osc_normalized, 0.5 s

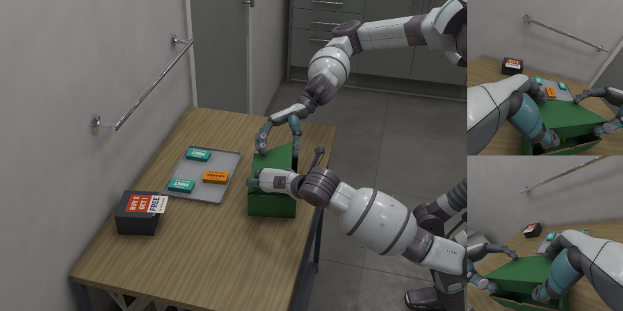R 701 26 123, 14 75 -65, 98 -18 0, 81, tips 22 9 155, 30 106 156, 8 115 154. L 725 173 121, -10 -76 -65, -99 13 0, 84, tips 23 -6 155, 30 -106 156, 8 -115 154. Base. Camera 862 1434 1128, -1 -81 -59, -100 3 -2

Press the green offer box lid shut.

[-0.037, 0.006, -0.062, -0.029, -0.149, -0.008, 0.01, 0.001, 0.035, -0.006, 0.000, -0.043, -0.011, 0.002, -0.041, -0.003, -0.036, 0.005, -0.061, -0.037, -0.146, -0.003, -0.04, 0.001, -0.038, -0.012, 0.000, 0.036, -0.007, 0.001, 0.049, -0.004, 0.000, 0.000, 0.000]
